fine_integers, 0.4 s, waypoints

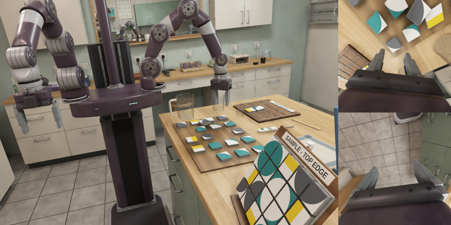R 424 -244 231, 0 0 -100, 0 100 0, 94. L 137 517 102, -1 1 -100, -74 -68 0, 54. Base. Camera 1226 29 515, -92 18 -35, 22 97 -9
42391,-24354,23149,-4,-31394,-4,9400,13720,51684,10230,-28731,12629,250,5368,0,0,0

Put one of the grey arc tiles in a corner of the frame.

42419,-24341,23144,-1,-31394,2,9400,17626,42810,6377,-26714,16492,308,5819,-6,5,-1
